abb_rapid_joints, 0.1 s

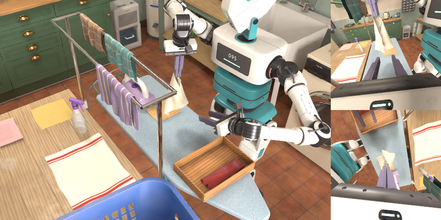R joints 134 8 -105 66 -49 108 -3, 439 -62 1246, -4 -13 -99, 86 -51 3, 2. L joints 57 59 -47 100 -45 72 116, 436 123 1117, -7 -92 -39, -100 8 -1, 44. Torso joints 399. Base. Camera 1276 843 2102, -49 -58 -66, -76 65 -1
T_ROB_R: MoveAbsJ [133.7,7.8,-105.0,66.2,-49.4,108.4,-3.0], vmax, fine, tool0;
T_ROB_R: g_MoveTo 1.8;
T_ROB_L: MoveAbsJ [56.6,59.4,-46.8,100.4,-45.5,71.7,116.2], vmax, fine, tool0;
T_ROB_L: g_MoveTo 43.6;
Set_torso [398.5];
Set_base [0.0,0.0,0.0];

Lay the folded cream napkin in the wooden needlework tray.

T_ROB_R: MoveAbsJ [135.0,6.3,-107.2,65.7,-48.5,108.2,-13.2], vmax, fine, tool0;
T_ROB_R: g_MoveTo 2.9;
T_ROB_L: MoveAbsJ [55.4,58.8,-46.6,100.1,-44.7,70.9,115.2], vmax, fine, tool0;
T_ROB_L: g_MoveTo 40.6;
Set_base [-0.1,0.0,0.0];
